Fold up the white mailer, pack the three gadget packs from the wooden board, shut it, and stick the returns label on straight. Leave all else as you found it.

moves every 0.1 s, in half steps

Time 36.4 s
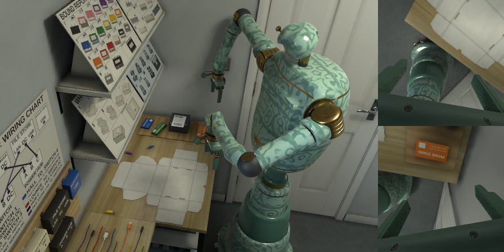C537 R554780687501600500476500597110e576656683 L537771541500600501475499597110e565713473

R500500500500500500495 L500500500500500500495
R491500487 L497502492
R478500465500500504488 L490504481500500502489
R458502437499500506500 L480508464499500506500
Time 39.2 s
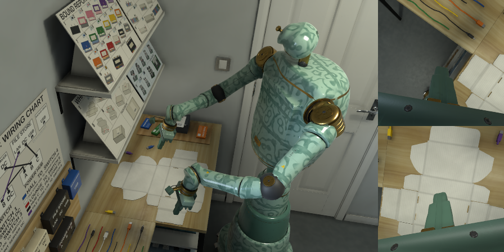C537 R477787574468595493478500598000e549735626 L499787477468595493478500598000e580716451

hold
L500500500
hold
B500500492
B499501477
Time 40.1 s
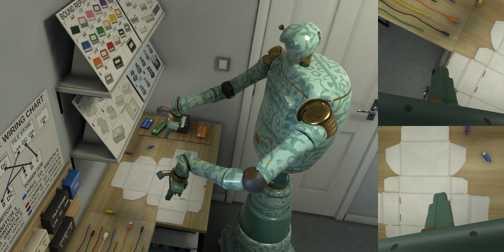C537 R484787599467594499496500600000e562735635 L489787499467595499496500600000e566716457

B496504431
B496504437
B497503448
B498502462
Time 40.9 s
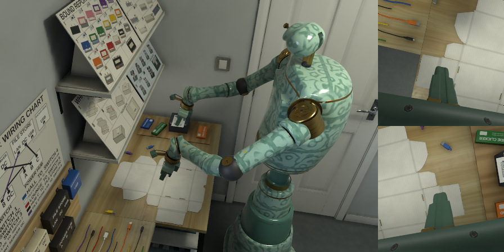C537 R497787623467594505515500599000e583735645 L482787525468595505515500599000e548716471

hold
hold
R500502500 L500502500
R500512500e500516496 L500512500e504522500
R502524500e503534494 L502526500e508542501
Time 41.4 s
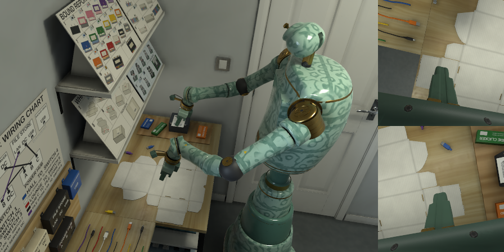C537 R497788623467594505515500599000e583736645 L482788525468595505515500599000e548718471

R502538500e503548492 L502538500e508556501
R500546500e503550492 L500544500e506560503
R502554500e503552492 L502554500e508562505
R500548500e501548494 L500548500e504556502
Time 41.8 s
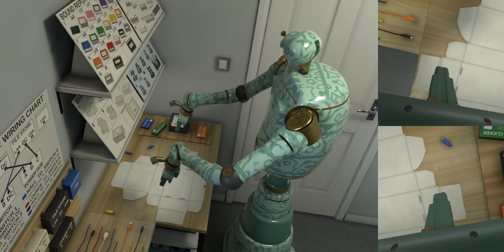C537 R497796623468594505515500599000e584746643 L482796525468595505515500599000e550730472

R500542500e500548496 L500542500e502552500
R502540500e500548498 L500540500500500500500e500552500
R502542500e500548498 L502542500e502552500
R502540500e498546498 L502540500e500550498
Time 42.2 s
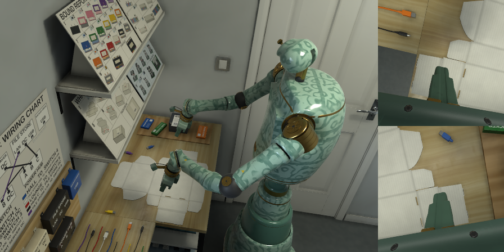C537 R497807623468594505515500599000e584757643 L482807525468595505515500599000e550741472

R500540500e498546498 L500540500e500550498
R500542500e498548498 L500542500e500550500
R500540500e498548498 L502540500e500550498
R500540500e500548498 L500540500e500550498
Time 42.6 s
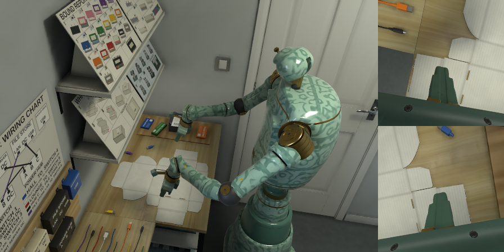C537 R497815623468594505515500599000e584766642 L482815525468595505515500599000e551752471

R502540500e498548498 L500540500e500552498
R502540498e498550498 L502540500e500552500
R500538500e498550498 L502540500e500552498
R500540500e498550496 L500540500e500554500
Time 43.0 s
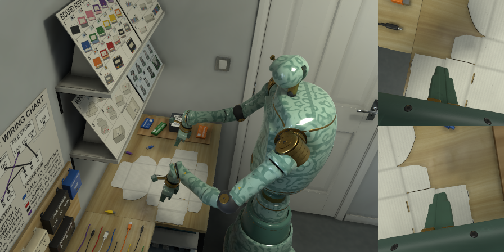C537 R497824623468594505515500599000e584777642 L482825525468595505515500599000e551763471

R500536500e498550496 L500536500e500554500
R502526500e498550496 L500526500e500552496
R500512500e499534494 L500512500e502536498
Re501514494 Le504516502
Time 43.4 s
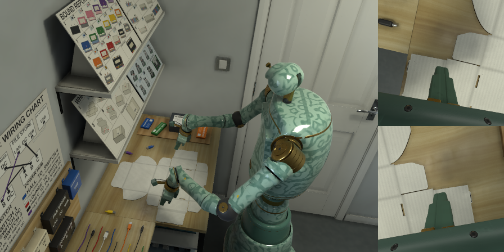C537 R497830623468594505515500599000e584787641 L482830525468595505515499599000e551773470

R500498500
hold
hold
hold
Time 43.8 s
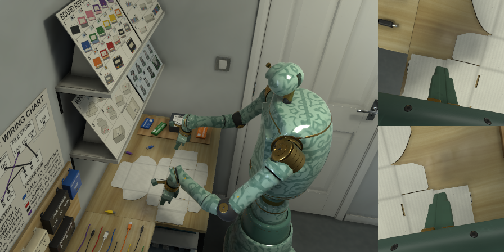C537 R497830623467594505515500599000e584786641 L482830525468595505515500599000e551773471

R484512500 L482510502
R464526502 L461522506500502502500
R443544502500502500500 L438538512
R438552501 L432548513
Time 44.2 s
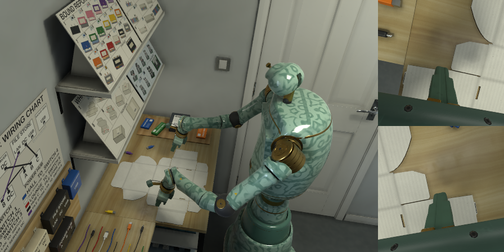C537 R490835623468595505515500599000e578784638 L475835526468594505516500599000e548772478

R456550497 L451546511
R478538498 L477538508500502502500
R494526497 L496526504
R498516498 L500516502
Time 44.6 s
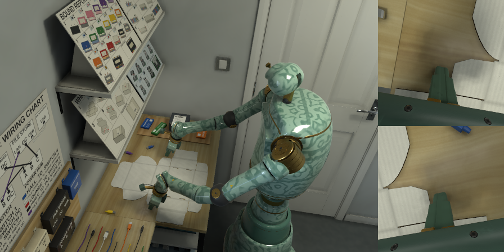C537 R484844623468594505516500599000e572781633 L468843528467594506517500599000e545771488

L500514500
R502514498
hold
hold
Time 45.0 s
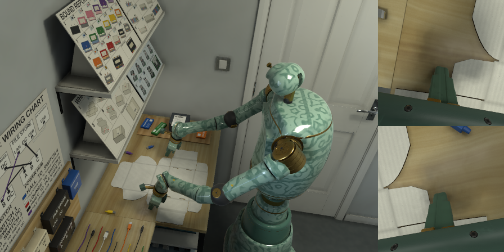C537 R484844623467594506516500599000e572781633 L468843528467594506517500599000e545771488

R503510494 L502510504
R503506492 L503508506
R502504484 L505504513
R500502478 L506502519
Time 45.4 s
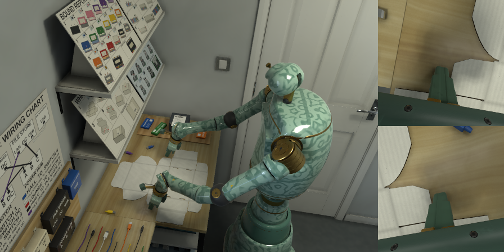C537 R484844622467594506516499599000e572781633 L468843528467594505516501599000e545771488

R500502480 L506502521
R499498490 L503500512
R501490494 L501490506
R501478494 L501480506
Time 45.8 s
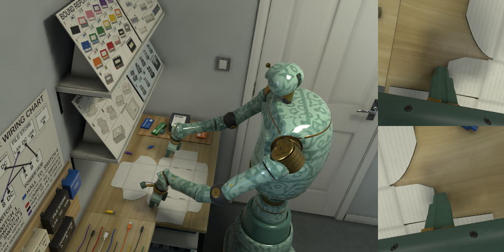C537 R484843620468594506516499599000e572781632 L468842531467594505516501599000e545771489

R499468490 L503468510
R497462488 L504462515
R496460479 L504460521
R496464477 L503462525
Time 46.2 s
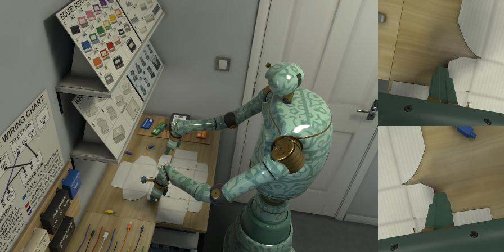C537 R483836618468594506516499599000e572781632 L469835532467594505516501599000e545771487

R498478484 L502476518
R498496496 L501494506
R503520512 L497518488
R505538525 L497538475
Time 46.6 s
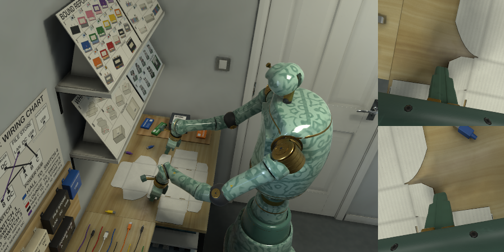C537 R483836618468594506516499599000e572781632 L469835532467594505516500599000e544770487

R504544521 L498544480
R501534508 L499534492
R501508494 L502508504
R499482486 L505484513
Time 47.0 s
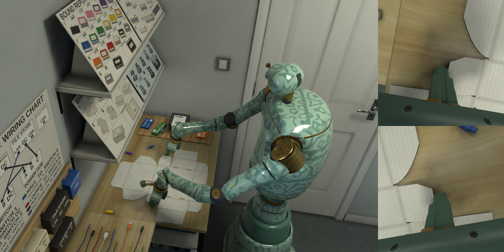C537 R483841620468594506516500599000e572781632 L468840531467594505516500599000e545771489

R498464480 L506466521
R495458469498500500500 L507460531e490488503
R493464453490500501500 L507462547508500499500
R489474436479500504500 L510472561519500496500
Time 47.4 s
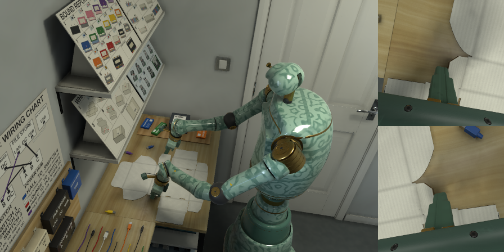C537 R483833615467594504516501599000e571781630 L469832536467594506516499599000e544769488

R488494424471500505500 L514492576529500493500
R486506426467500505500 L512508578535500494500
R489522432465500506500 L513524570535500496500
R490536441467498507500 L512536558533500495500
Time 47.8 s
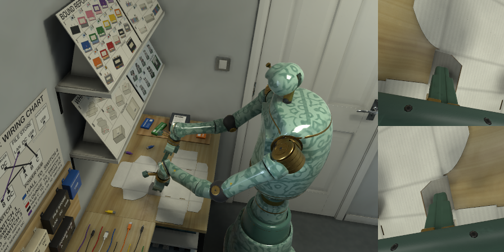C537 R480835598464591480516527595000e571782625 L472834553471591530516474595000e545771493

R495544457479498504500 L509542545523500496500
R495538469490500503500 L507540531510500499500
R498526482 L506526519504500500500
R501508492 L503508508
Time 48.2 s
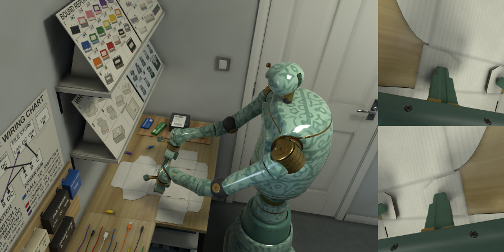C537 R479841593462589474515534593000e570782622 L473840558472589537515466593000e546773499

R501484492502500498500 L503486508498500500500
R501458492504500498500 L503460508494500499500
R506430499508500499500e502500514 L506430499492500501500
R521420508510500497500 L516418486490500503500
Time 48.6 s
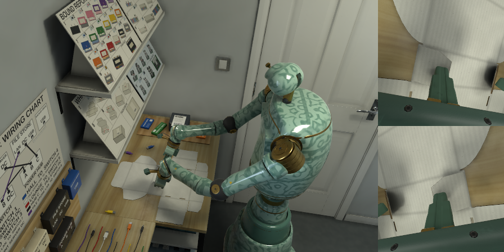C537 R479834592463590477515531594000e570782623 L473833559472590534515470594000e546772496

R548436525515500496500 L536436460486500502500
R576462544517500496500 L556464432484500502500e517510415
R598488559519500496500 L572488411482500502500
R610504564519500496500 L583504402482500502500
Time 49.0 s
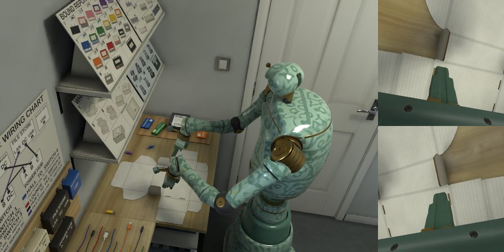C537 R493824600464592487516520597000e580788630 L484824547469592524516480597000e549774480

R616520561517500496500 L591520405482502500500
R617532553517500496500 L594532411482502500500
R620544545519500496500 L597542418482500502500
R617548539519500496500 L597548424484500502500
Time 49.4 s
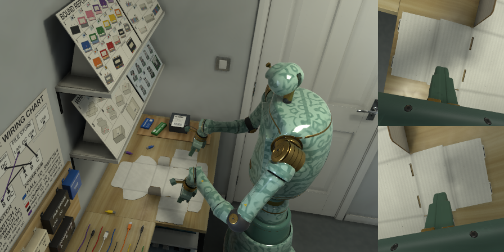C537 R520832612466594500516506599000e601794640 L506831527468594511516494598000e561778462

R598542528515500496500 L581542440486500501500
R570532522510500497500 L559532456490500501500
R537518512 L533518475494500499500
R513506505502500498500
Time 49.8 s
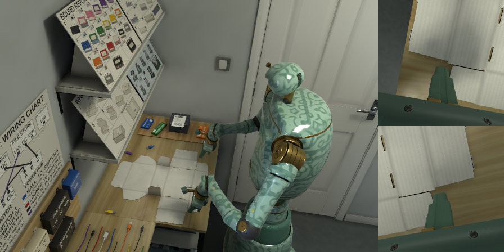C537 R532837616467594505516500599000e615794645 L516837519467594506516500599000e570778453

hold
hold
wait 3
R502500500
hold
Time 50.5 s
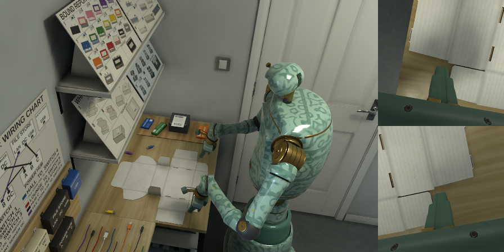C537 R533837616468594505516500599000e615794645 L516837519468594505516500599000e570778454

hold
hold
R500510500 L500512502
R500522498 L502524504
R498530498 L501530506
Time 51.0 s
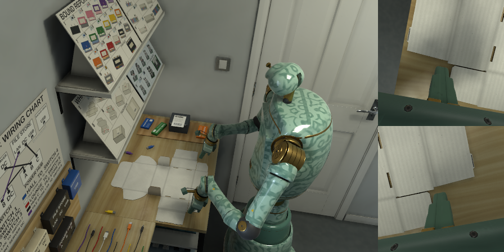C537 R533840616468594506516500599000e615794645 L516839520468594505516500599000e570779454

R498528496 L501528506
R499518490 L503518510
R500506484 L504506515
R498500486 L502502514
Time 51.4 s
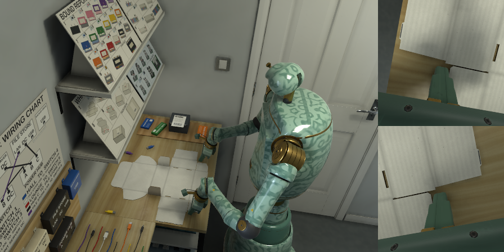C537 R532844614468594506516500599000e615795643 L517843521467594505516500599000e571781457

R497500490 L503502512
R499494494 L501496510
R500484496 L501486508
R499472494 L501474510
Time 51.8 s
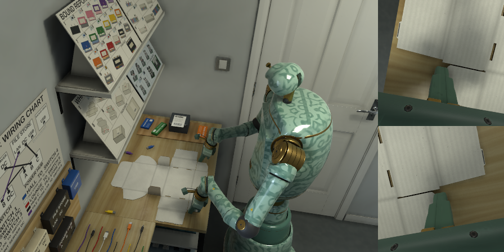C537 R532842613468594506516499599000e615795642 L517842523468594505516501599000e570781458

R499466488 L503466512
R498462482 L504460519502500500500e486494502
R496462477e487504489 L504460523
R496468477 L504468523
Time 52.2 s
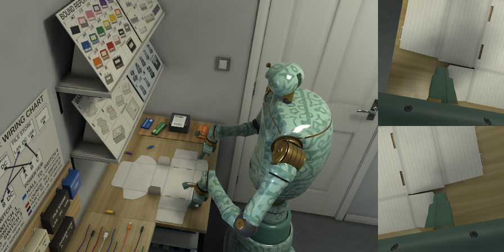C537 R532836611468594507516499599000e613796640 L517835525467594504516501599000e568780458

R498482484 L502480516
R502506504 L498506496
R504530523 L496530477
R505544525 L497544474
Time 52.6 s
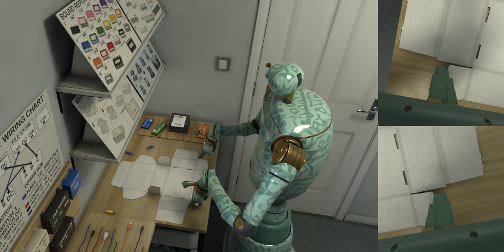C537 R532835611468594506516499599000e613795641 L517835525467594505516501599000e568780458

R504544517 L498542482
R502522502 L500522496
R499496490 L503498510
R496474481 L504474519
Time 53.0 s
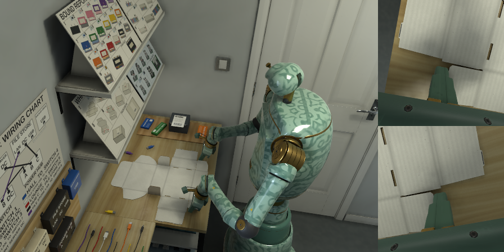C537 R532840612468594506516500599000e614795642 L517840523467594505516500599000e570781457

R497464475 L505462525
R494460463496498500500 L506460539504500500500
R491466451490498501500 L509466551510500499500
R489480434477498504500 L511480568523500496500
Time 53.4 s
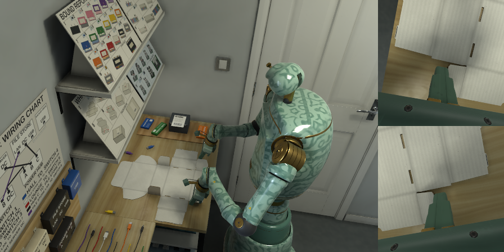C537 R531832606467594504516501599000e612797637 L518831529467594507516499599000e568781460

R486498422467498505500 L514500580533500493500
R486512426463500506500 L512514574535500494500
R491526435465500506500 L513526564535500494500
R494538447473500505500 L512538554529500495500
